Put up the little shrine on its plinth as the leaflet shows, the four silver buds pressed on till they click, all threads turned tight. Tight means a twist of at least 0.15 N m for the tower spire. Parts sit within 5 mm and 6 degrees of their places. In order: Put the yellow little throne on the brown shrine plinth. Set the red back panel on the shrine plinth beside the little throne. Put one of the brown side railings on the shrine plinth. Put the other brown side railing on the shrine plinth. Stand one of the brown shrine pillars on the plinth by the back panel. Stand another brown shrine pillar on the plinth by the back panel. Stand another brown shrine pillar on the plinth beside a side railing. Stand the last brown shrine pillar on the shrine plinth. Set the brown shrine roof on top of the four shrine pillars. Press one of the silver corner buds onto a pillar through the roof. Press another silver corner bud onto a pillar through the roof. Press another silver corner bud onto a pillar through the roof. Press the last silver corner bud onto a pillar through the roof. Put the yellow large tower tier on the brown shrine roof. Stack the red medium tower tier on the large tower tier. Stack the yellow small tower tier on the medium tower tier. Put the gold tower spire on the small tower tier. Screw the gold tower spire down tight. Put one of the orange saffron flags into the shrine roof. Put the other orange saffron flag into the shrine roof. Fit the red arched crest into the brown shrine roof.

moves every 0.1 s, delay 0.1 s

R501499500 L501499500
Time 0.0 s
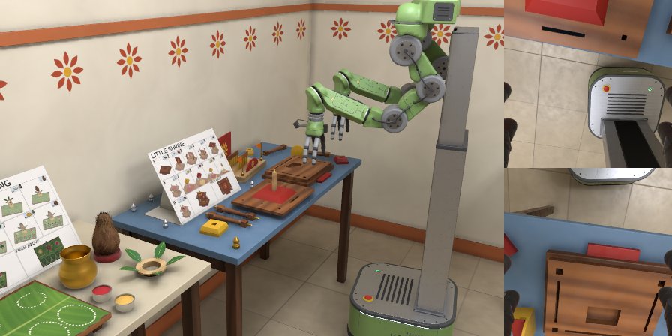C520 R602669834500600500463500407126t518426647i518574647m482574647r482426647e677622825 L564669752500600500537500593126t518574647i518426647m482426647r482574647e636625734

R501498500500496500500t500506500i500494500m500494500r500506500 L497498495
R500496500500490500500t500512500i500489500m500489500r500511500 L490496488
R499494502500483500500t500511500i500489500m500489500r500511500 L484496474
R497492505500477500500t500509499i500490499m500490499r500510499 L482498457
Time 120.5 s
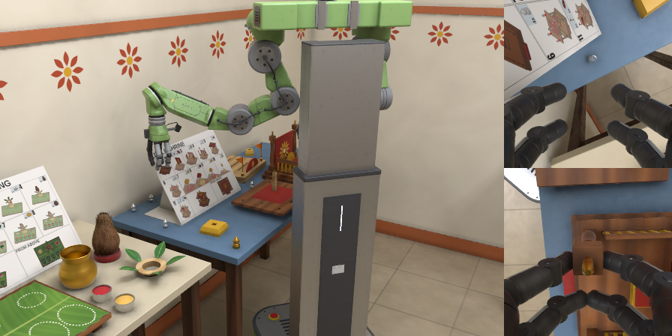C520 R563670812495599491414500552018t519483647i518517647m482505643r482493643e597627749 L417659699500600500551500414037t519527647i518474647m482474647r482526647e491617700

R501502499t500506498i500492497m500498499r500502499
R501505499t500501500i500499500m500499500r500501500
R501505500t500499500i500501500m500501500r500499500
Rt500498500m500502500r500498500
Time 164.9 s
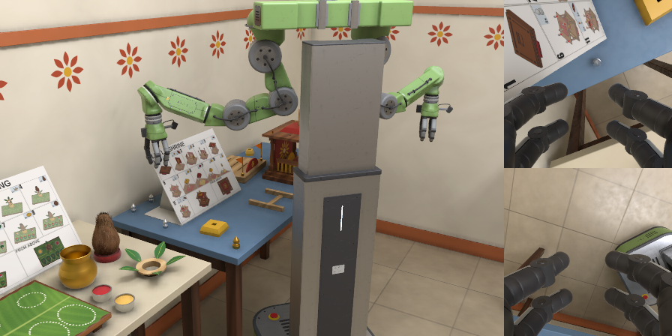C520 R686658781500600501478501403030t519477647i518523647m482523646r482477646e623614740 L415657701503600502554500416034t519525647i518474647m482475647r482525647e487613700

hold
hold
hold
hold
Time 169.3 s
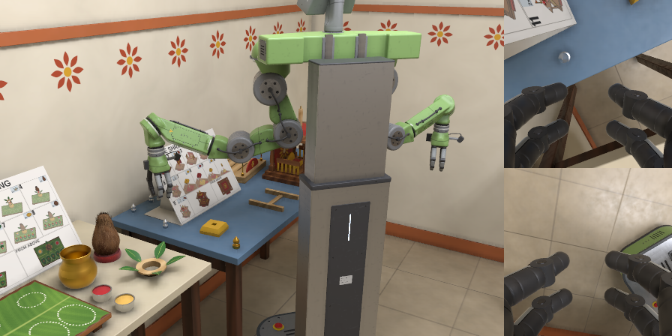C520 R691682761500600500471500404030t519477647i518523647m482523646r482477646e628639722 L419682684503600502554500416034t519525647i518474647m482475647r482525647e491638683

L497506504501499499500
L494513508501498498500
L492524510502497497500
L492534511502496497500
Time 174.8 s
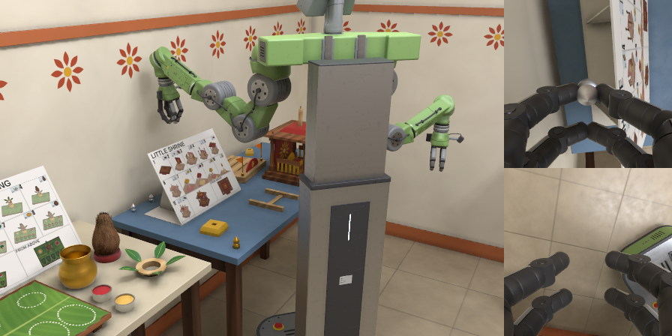C520 R691683761500600500471500404030t519477647i518523647m482523646r482477646e628639722 L421636771509599511578500438010t519512646i518486646m482494643r482505643e472599719

Re500499500 L546497543500497500500m500512494e518503521
Re500498500 L548498541e519505521
L550498539501498499500e520502518
L551499536501497499500i500521491m500511495r500489495e521500516
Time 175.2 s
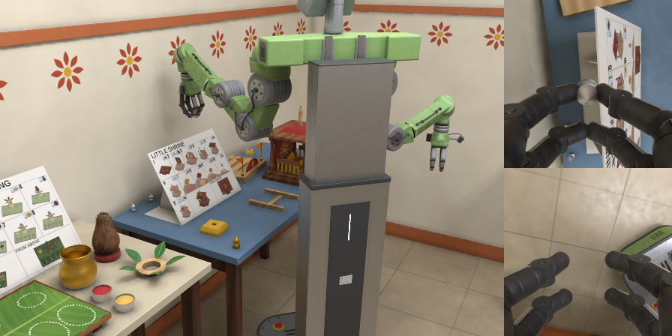C520 R691683761500600500471500404030t519477647i518523647m482523646r482477646e628639722 L441634791508599510580500440010t519512646i518486646m482494643r482505643e481600728

L552500534501497500500e522501516
Re500499500 L554501532501498500500e523503517
L555502529500498500500e523502515
L557504527500497499500e525502514
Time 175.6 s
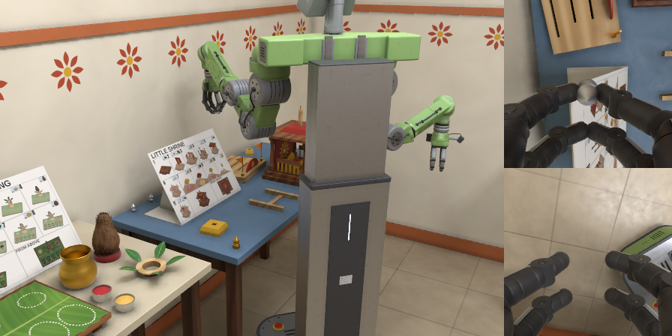C520 R692683761500600500471500404030t519477647i518523647m482523646r482477646e628639722 L463635807507599511583500444010t519512646i518486647m482494643r482506643e490601735

Re500499500 L558506525501497499500t500486494i500520491m500510495r500490495e525504513
L558508522501497500500e526506512
Re500499500 L558510518501497500500e526507510
L559514514m500509495
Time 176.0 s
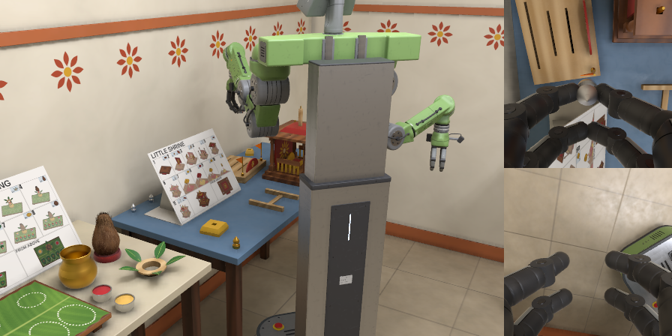C520 R692683761500600500471500404030t519477647i518523647m482523646r482477646e628638722 L489638819507599511585500448010t519512646i518486646m482494643r482506643e502602741

L558519510501499499500t500487494
L552525506
L542529502
L528531498
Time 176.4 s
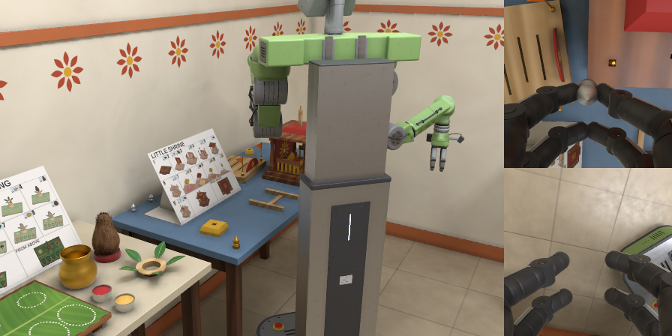C520 R692683761500600500471500404030t519477647i518523647m482523646r482477646e628638722 L514646825507599512586500450010t519512646i518486646m482494643r482506643e513606743

R499499499 L511527498
L501518498t500486494i500521491m500510495r500489495
L499508498
L499501499
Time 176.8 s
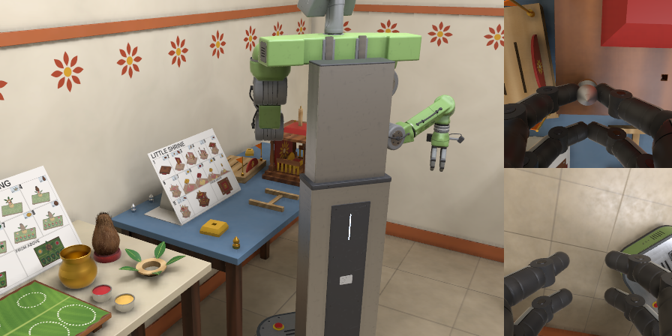C520 R692683761500600500471500404030t519477647i518523647m482523646r482477646e628638722 L521658825507599512586500449010t519512646i518486646m482494643r482506643e516613742

hold
hold
hold
L499499498
L498499497
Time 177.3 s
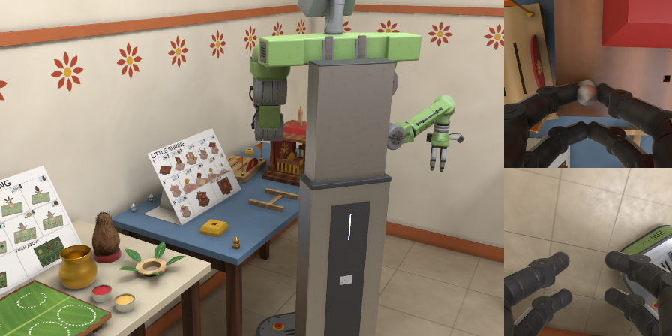C520 R692683761500600500471500404030t519477647i518523647m482523646r482477646e628638722 L521658825507599512586500449010t519512646i518486647m482494643r482505643e516614742

hold
hold
hold
L500502498500500501500
L500505498
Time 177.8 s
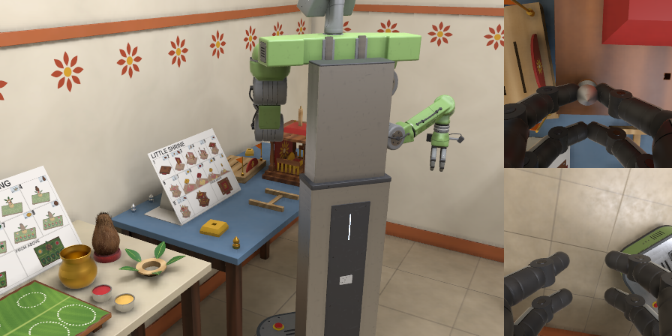C520 R692683761500600500471500404030t519477647i518523647m482523646r482477646e628638722 L521658824507599512586500449010t519512646i518486647m482494643r482505643e516614741

L500506498
L499504499i500520491m500509496r500490495
L499503499
L499503499
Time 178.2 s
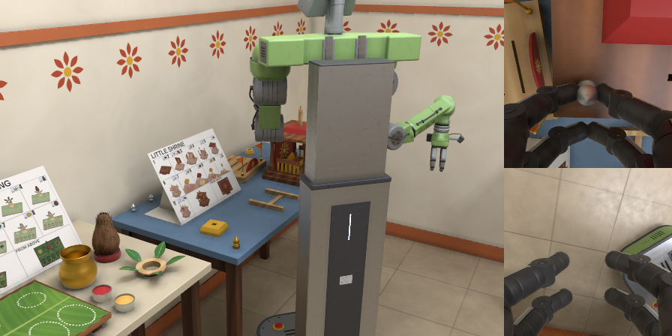C520 R692683761500600500471500404030t519477647i518523647m482523646r482477646e628638722 L521661824506599512586500449010t519512646i518486646m482494643r482505643e516615741

hold
hold
hold
L500501498
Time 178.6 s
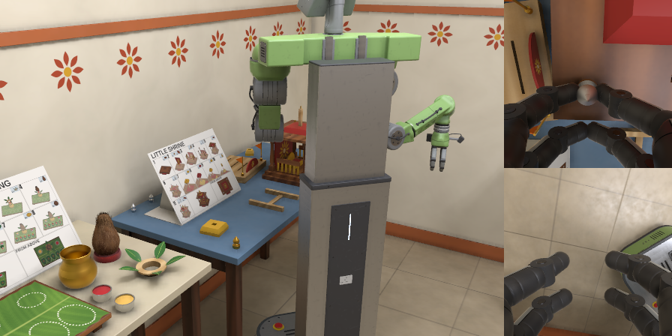C520 R692683761500600500471500404030t519477647i518523647m482523646r482477646e628638722 L521662824506599512586501449010t519512646i518486646m482494643r482505643e516616741

L500504498
L499507499
L499509499
L499513498
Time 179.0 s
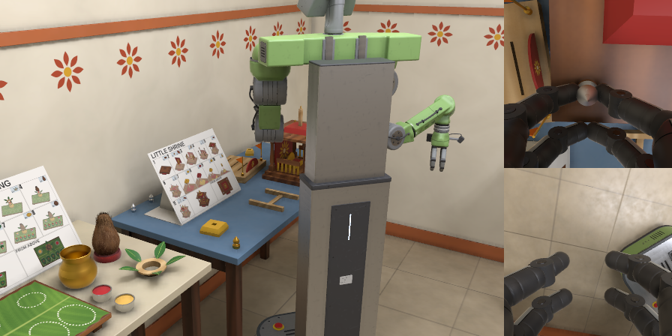C520 R692683761500600500471500404030t519477647i518523647m482523646r482477646e628638722 L521663825507599513586501449010t519512646i518486646m482494643r482505643e516616741

L499516498
Li500521491m500511495r500489495
Li500520492m500510495r500490495
L498508498t499488495i500519493m500509496r500491496
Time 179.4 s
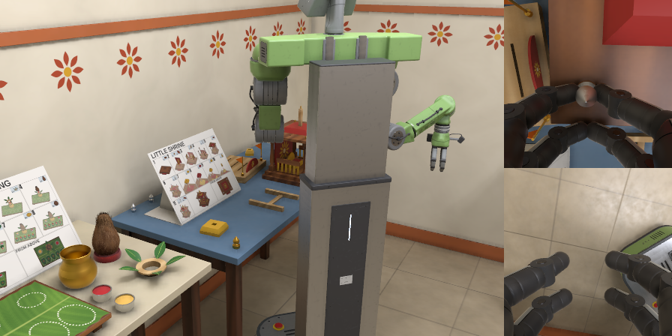C520 R692683761500600500471500404030t519477647i518523647m482523646r482477646e628638722 L522663825507599515586501449009t519511646i518486646m482494643r482505643e516618741

L498503498
L499499498i500520492r500490495
L499496498t500486494i500521491m500511495r500489494
L499495498t500485493i500522490m500512494r500488494
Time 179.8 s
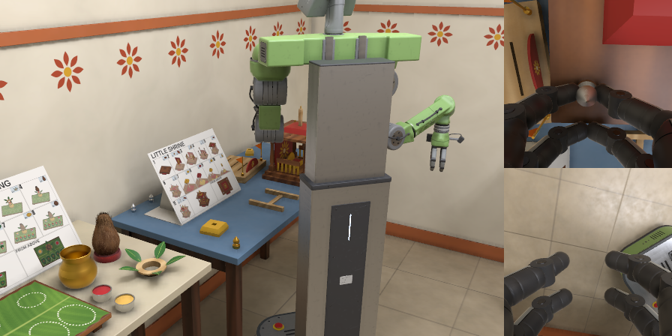C520 R692683761500600500471500404030t519477647i518523647m482523646r482477646e628638722 L521663824507599513586501449010t518511646i518486646m482494643r482505643e516617741

Lt500484492i500523489m500513493r500487493
hold
hold
Lt500485493i500522490m500512494r500488494
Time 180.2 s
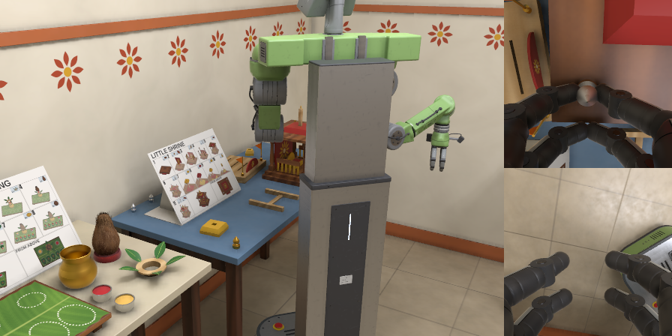C520 R692683761500600500471500404030t519477647i518523647m482523646r482477646e628638722 L521662824506599512586500449009t519512646i518486646m482494643r482505643e516616741

hold
Lt500489495i500517493m500509496r500491496
L499500498t500496499i500506498m500503499r500497499
L499501498t500501500i500499500m500499500r500501500
Lt500501500i500499500m500499500r500501500
Lt500502500i500498500m500498500r500502500
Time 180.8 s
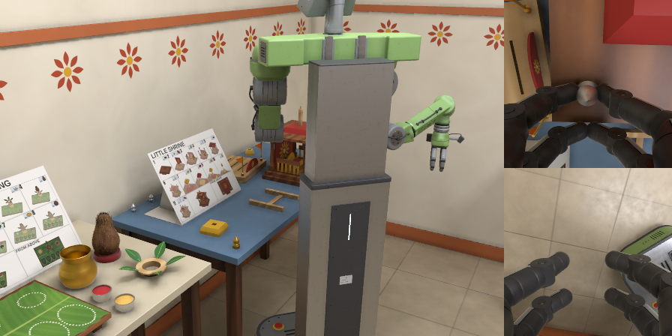C520 R692683761500600500471500404030t519477647i518523647m482523646r482477646e628638722 L521663824506599512586501449012t519513647i518485647m482493644r482506644e516616741

Lt500502500m500498500r500502500
Lt500506499i500495499m500494500r500507500
L499500499t500508500i500492500m500489502r500512502
Li500494500m500488502r500512502
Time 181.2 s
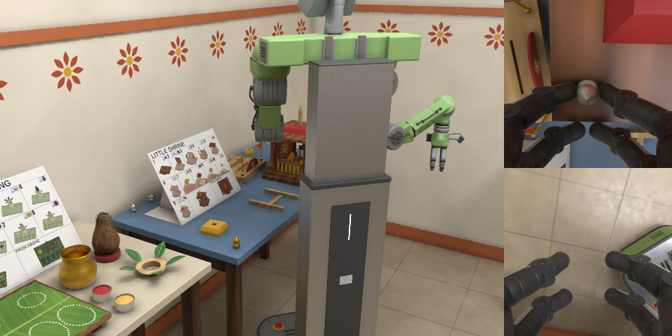C520 R692683761500600500471500404030t519477647i518523647m482523646r482477646e628638722 L521663824506599512586501449020t519518646i518481646m482489644r482511644e516616741

Li500497500m500491502r500509502
L499498498
L499490498m500497501r500503501
L499480498
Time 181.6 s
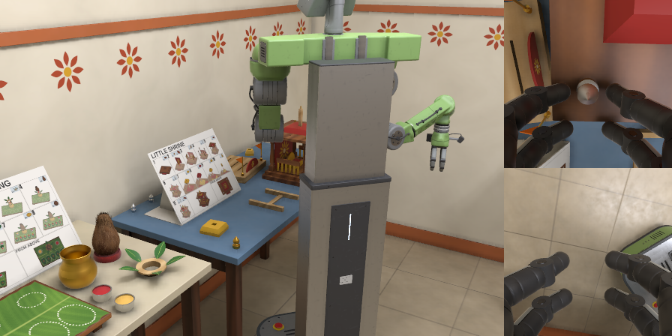C520 R692683761500600500471500404030t519477647i518523647m482523646r482477646e628638722 L521662824506599512586501449029t519522647i518477646m482479646r482521646e516616741

L499472497
L498471496
L498480498
hold
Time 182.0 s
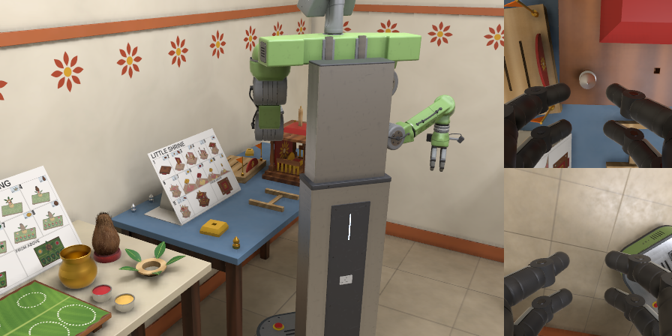C520 R692683761500600500471500404030t519477647i518523647m482523646r482477646e628638722 L521651824506599513586501449030t519523647i518477646m482478646r482522647e516610741

L500499499
hold
hold
hold
L491486499t500502500i500498500m500497500r500503500
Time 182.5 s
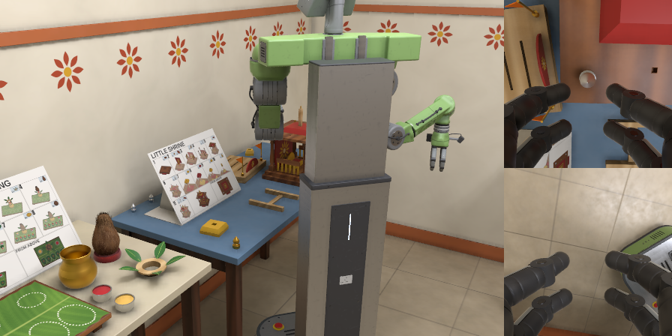C520 R692683761500600500471500404030t519477647i518523647m482523646r482477646e628638722 L521650824506599512586501449030t519523647i518477646m482478646r482523647e516609741

L481473501
L467470500r500502500
L457476497500501500500
L457482495498506502500
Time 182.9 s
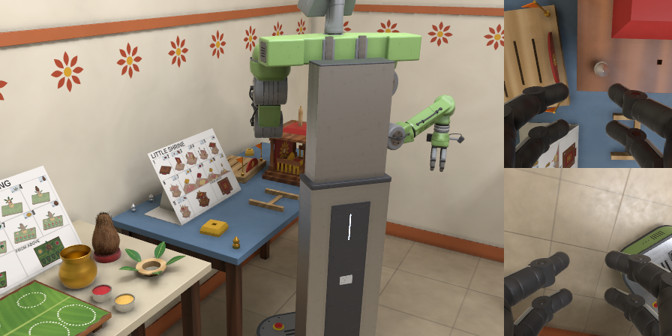C520 R692683761500600500471500404030t519477647i518523647m482523646r482477646e628638722 L513642824506599512586501449033t519524647i518475646m482475646r482525647e513603743

L462489494496512503500
L465493493495516504500
L466494491494517505500
L466494489495517506500
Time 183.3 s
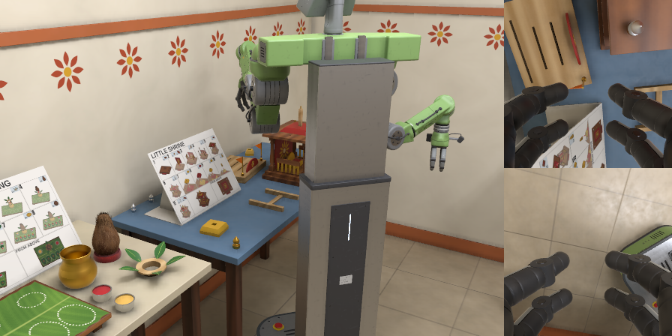C520 R692683761500600500471500404030t519477647i518523647m482523646r482477646e628638722 L496636822504600506577501436033t519524647i518475646m482475646r482525647e505597745

L464495487495517506500
L463497484495517506500
L462497482496517506500
L461498480497517507500
